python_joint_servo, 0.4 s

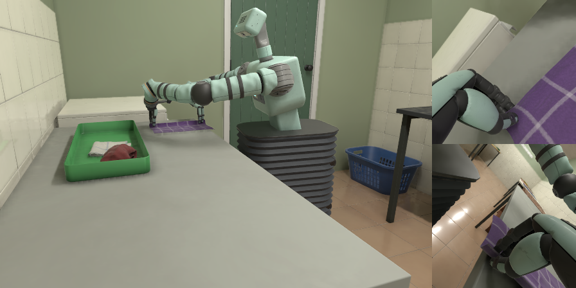R joints 53 72 -44 125 130 -60 -37, 389 -118 18, -5 27 -96, -16 95 28, 1, tips 12 30 104, 18 42 105, 4 44 105. L joints 94 21 -63 55 115 -70 -15, 621 -85 18, 0 0 -100, -17 99 0, 2, tips 12 -30 104, 17 -43 105, 4 -45 105. Torso joints 137. Base. Camera 564 1439 346, -15 -95 -28, -99 16 0
right.servo_j([0.920, 1.256, -0.777, 2.180, 2.275, -1.043, -0.648])
right.gripper.move(0.001)
right.move_thumb(0.012, 0.030, 0.104)
right.move_index(0.018, 0.042, 0.105)
right.move_middle(0.004, 0.044, 0.105)
left.servo_j([1.638, 0.367, -1.101, 0.960, 2.001, -1.218, -0.265])
left.gripper.move(0.002)
left.move_thumb(0.012, -0.030, 0.104)
left.move_index(0.017, -0.043, 0.105)
left.move_middle(0.004, -0.045, 0.105)
torso.move(0.137)
base.move(0.000, 0.000, 0.000)

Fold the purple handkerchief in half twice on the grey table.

right.servo_j([0.921, 1.255, -0.777, 2.179, 2.275, -1.043, -0.647])
right.gripper.move(0.021)
right.move_thumb(0.013, 0.023, 0.104)
right.move_index(0.018, 0.056, 0.105)
right.move_middle(0.004, 0.056, 0.105)
left.servo_j([1.637, 0.368, -1.101, 0.960, 2.002, -1.219, -0.266])
left.gripper.move(0.021)
left.move_thumb(0.013, -0.023, 0.104)
left.move_index(0.018, -0.056, 0.105)
left.move_middle(0.004, -0.056, 0.105)
